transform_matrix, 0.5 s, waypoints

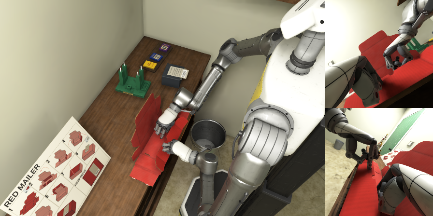R 459 19 834, 10 33 -94, 25 91 34, 0, tips 22 48 87, 18 56 136, 6 47 80, -11 43 71. L 405 85 857, 68 -5 -73, -73 -4 -68, 0, tips 23 -48 87, 18 -54 135, 6 -47 80, -11 -43 71. Base. Camera 155 700 2014, 26 -56 -79, -90 -44 2
right matrix: -0.963 0.251 0.096 0.459 0.269 0.905 0.329 0.019 -0.004 0.343 -0.939 0.834; gripper: 0.000; thumb: 0.022 0.048 0.087; index: 0.018 0.056 0.136; middle: 0.006 0.047 0.080; ring: -0.011 0.043 0.071
left matrix: -0.008 -0.730 0.684 0.405 -0.998 -0.035 -0.050 0.085 0.060 -0.683 -0.728 0.857; gripper: 0.000; thumb: 0.023 -0.048 0.087; index: 0.018 -0.054 0.135; middle: 0.006 -0.047 0.080; ring: -0.011 -0.043 0.071
base: 0.000 0.000 0.000

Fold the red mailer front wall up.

right matrix: -0.963 0.257 0.086 0.458 0.270 0.910 0.315 0.021 0.003 0.327 -0.945 0.820; thumb: 0.022 0.047 0.087; index: 0.017 0.063 0.137
left matrix: -0.009 -0.742 0.671 0.410 -0.998 -0.030 -0.047 0.088 0.055 -0.670 -0.740 0.861; index: 0.017 -0.066 0.137
base: 0.000 0.000 0.001
